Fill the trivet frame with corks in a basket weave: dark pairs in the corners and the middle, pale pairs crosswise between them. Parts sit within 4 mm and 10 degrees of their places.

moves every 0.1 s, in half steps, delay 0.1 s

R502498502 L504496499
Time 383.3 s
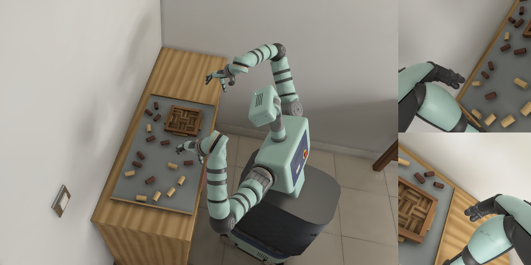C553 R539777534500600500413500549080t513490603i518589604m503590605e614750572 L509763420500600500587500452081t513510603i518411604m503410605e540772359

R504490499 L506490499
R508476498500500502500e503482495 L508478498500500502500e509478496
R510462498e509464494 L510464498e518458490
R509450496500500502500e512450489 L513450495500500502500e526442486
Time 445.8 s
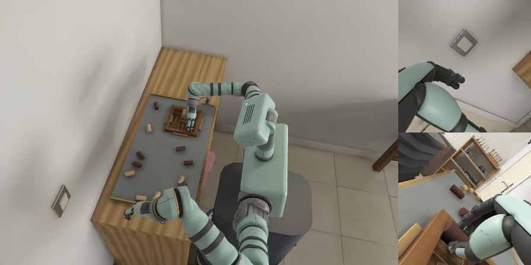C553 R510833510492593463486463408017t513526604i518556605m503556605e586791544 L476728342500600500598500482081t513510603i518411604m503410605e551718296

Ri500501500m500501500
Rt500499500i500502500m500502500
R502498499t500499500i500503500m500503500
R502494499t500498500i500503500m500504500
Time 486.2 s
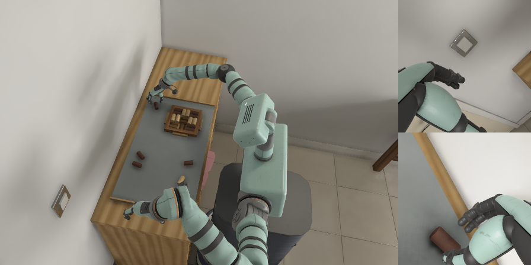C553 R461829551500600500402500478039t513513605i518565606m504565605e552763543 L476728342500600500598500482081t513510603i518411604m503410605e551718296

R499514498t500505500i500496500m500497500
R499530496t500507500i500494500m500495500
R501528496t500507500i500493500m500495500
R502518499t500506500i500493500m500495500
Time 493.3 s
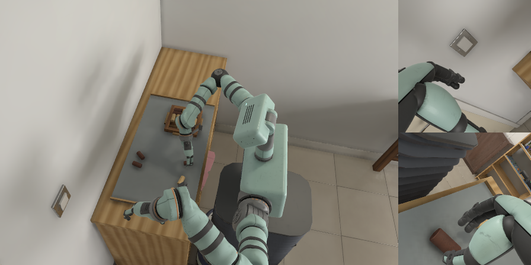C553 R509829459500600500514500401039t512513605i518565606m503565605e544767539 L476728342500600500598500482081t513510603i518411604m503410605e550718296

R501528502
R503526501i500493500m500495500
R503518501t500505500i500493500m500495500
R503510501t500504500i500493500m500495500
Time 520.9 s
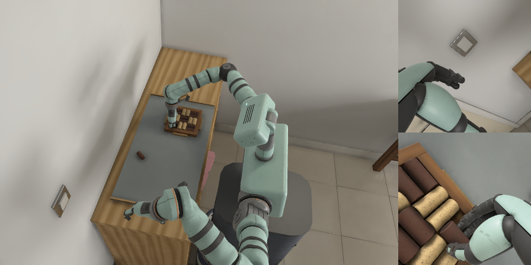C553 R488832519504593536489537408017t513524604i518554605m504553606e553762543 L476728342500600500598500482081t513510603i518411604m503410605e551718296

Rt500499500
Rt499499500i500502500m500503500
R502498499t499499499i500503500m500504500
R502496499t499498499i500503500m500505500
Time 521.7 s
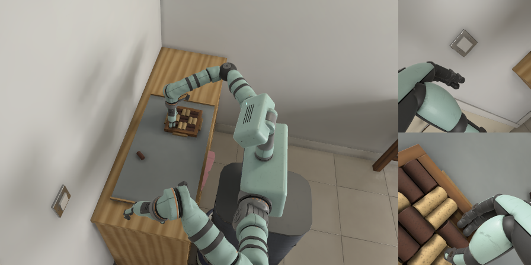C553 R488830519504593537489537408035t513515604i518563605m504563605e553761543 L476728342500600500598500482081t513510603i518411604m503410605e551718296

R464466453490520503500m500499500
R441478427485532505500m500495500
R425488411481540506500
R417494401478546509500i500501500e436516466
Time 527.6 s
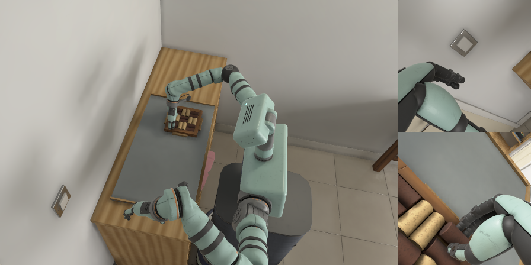C553 R487830513501599512483512402017t513524604i518554605m503554605e557765545 L476728342500600500598500482081t513510603i518411604m503410605e550718296

hold
hold
R502498499t500504499i500498499m500499499
Rt500501500i499500500m500500501
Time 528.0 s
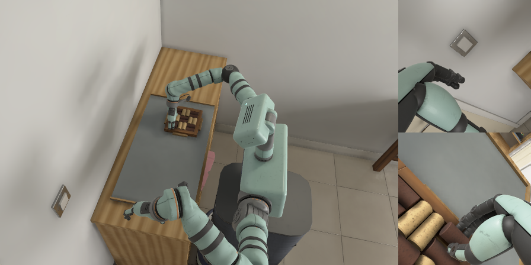C553 R487830513501599512483512402017t513524604i518554605m503554605e556765545 L476728342500600500598500482081t513510603i518411604m503410605e550718296

R502498499t500499500i500501500m500501500
Rt500498500i500502500m500501500
Rt500498500i500503500m500502500
R503494501t500497500i500503500m500503500
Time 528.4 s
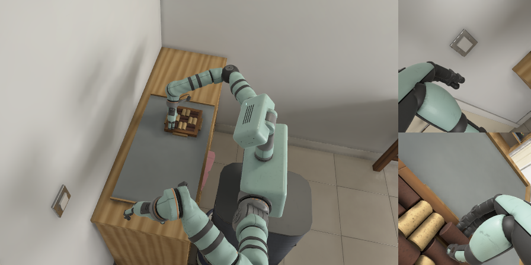C553 R487830513501599512483512402021t512522604i518556605m503555605e556765545 L476728342500600500598500482081t513510603i518411604m503410605e550718296

R503490501t500490500i500510500m500509500
R506484504503500501500t500492500i500508500
R513480513510502499500
R519478521515502495500
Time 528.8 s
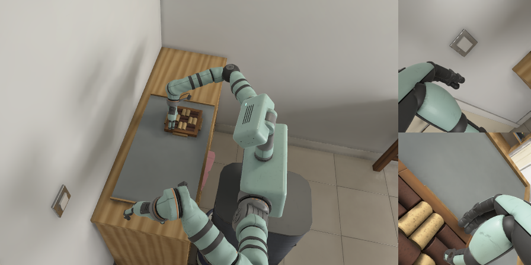C553 R488828514501599514483514402037t512514604i518564605m503564605e557764545 L476728342500600500598500482081t513510603i518411604m503410605e550718296

R521482520515500495500
R516490516511500496500
R509502508
R503508503
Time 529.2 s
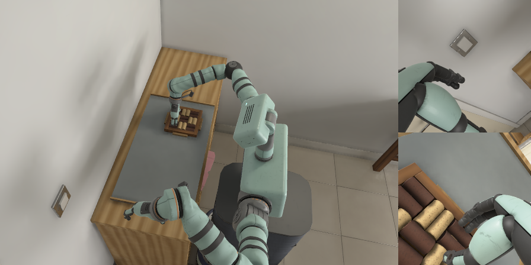C553 R491826518504597523483524404039t512513604i518565605m503565605e559760546 L476728342500600500598500482081t513510603i518411604m503410605e550718296

R500508500
R499506498
R499502498e493498498
R500500500
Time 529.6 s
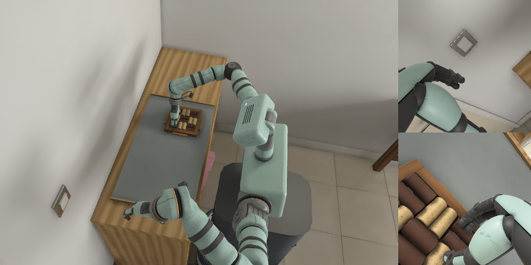C553 R491828518504597523483524404039t512513604i518565605m503565605e559761546 L476728342500600500598500482081t513510603i518411604m503410605e550718296

hold
hold
R502490499t500498500i500504501m500503500
R502480499t500495500i500507501m500505500
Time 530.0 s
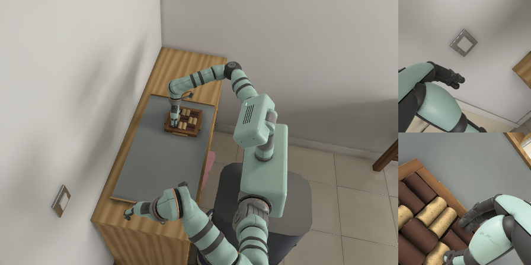C553 R491828519504597523483524404039t512513604i518565605m503565605e559761545 L476728342500600500598500482081t513510603i518411604m503410605e550718296

R503462501500502500500i500505500
R506448506498506501500
R512436517494510502500
R516428529489516506500
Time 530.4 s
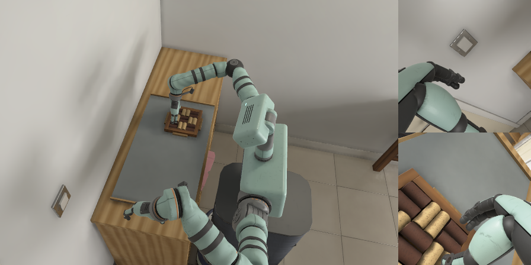C553 R491819520504597522480523405048t512509604i518570605m503569605e561757546 L476728342500600500598500482081t513510603i518411604m503410605e550718296

R521424539485524507500i500499500
R526426546481528506500
R526434546481528506500
R522444543483524507500
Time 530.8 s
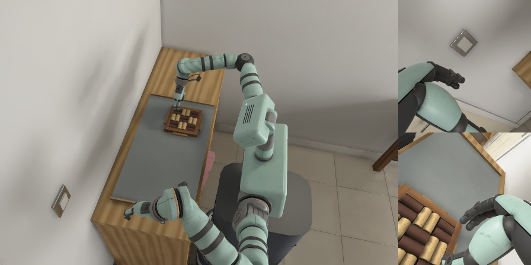C553 R496803529503600509461509408048t512508604i518570605m503570605e571749547 L476728342500600500598500482081t513510603i518411604m503410605e550718296

R519460534487518506500
R514474523492514502500
R507486510496508501500
hold
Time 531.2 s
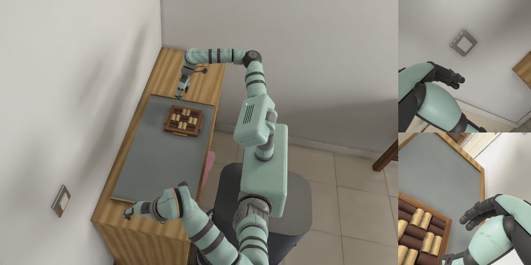C553 R499796535500600501449500414048t512508604i518570605m503570605e579744547 L476728342500600500598500482081t513510603i518411604m503410605e550718296

hold
hold
hold
hold
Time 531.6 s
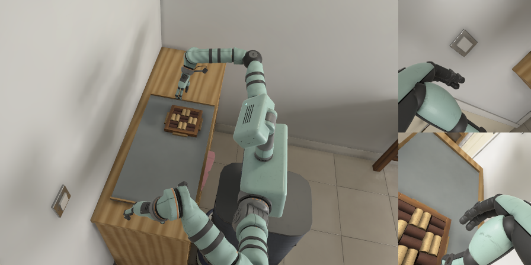C553 R499796535500600500449500414048t512508604i518570605m503570605e580743547 L476728342500600500598500482081t513510603i518411604m503410605e550718296

hold
hold
hold
hold
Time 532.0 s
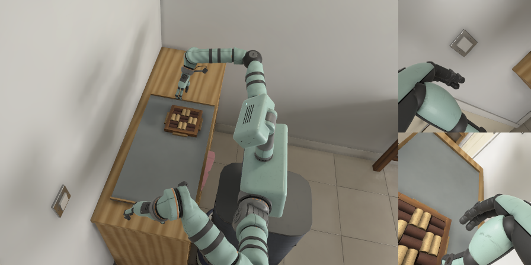C553 R499796535500600500449500414048t512508604i518570605m503570605e580743547 L476728342500600500598500482081t513510603i518411604m503410605e550718296

done
